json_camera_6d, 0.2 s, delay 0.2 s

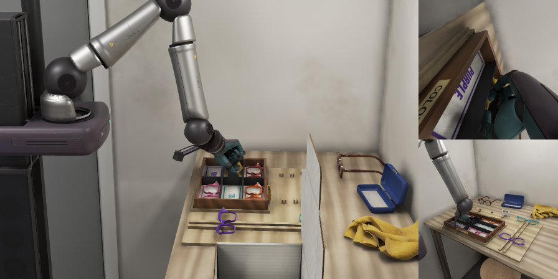R 85 101 1975, 57 77 28, 7 -38 92, 9, tips 17 30 107, 18 63 109, 6 44 67, -10 42 59, -22 40 54. Base. Camera 731, -1 -95 -31
{"arm": {"position": [0.085, 0.101, 1.975], "rotation": [-0.817, 0.507, 0.275, 0.072, -0.384, 0.921], "gripper": 0.009, "thumb": [0.017, 0.030, 0.107], "index": [0.018, 0.063, 0.109], "middle": [0.006, 0.044, 0.067], "ring": [-0.010, 0.042, 0.059], "little": [-0.022, 0.040, 0.054]}, "base": [0.000, 0.000, 0.000]}

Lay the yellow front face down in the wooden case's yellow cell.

{"arm": {"position": [0.085, 0.106, 1.977], "rotation": [-0.817, 0.508, 0.274, 0.071, -0.383, 0.921], "gripper": 0.005, "thumb": [0.017, 0.031, 0.105], "index": [0.019, 0.059, 0.107], "middle": [0.006, 0.044, 0.067], "ring": [-0.010, 0.042, 0.059], "little": [-0.021, 0.040, 0.054]}, "base": [0.000, 0.000, 0.000]}
